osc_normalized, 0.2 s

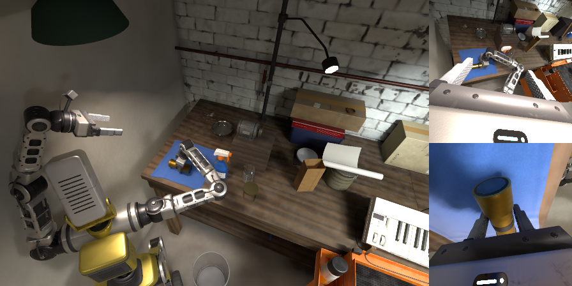R 347 -404 41, 18 20 -96, -74 67 0, 51. L 191 -170 575, 23 -81 -54, -93 -35 13, 110. Base. Camera -493 -307 1100, 65 -24 -72, -35 -94 -1

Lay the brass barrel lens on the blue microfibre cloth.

[0.002, 0.003, -0.059, -0.003, 0.007, 0.002, -0.39, 0.000, 0.000, 0.000, 0.000, 0.000, 0.000, -1.00, 0.000, 0.000, 0.000]
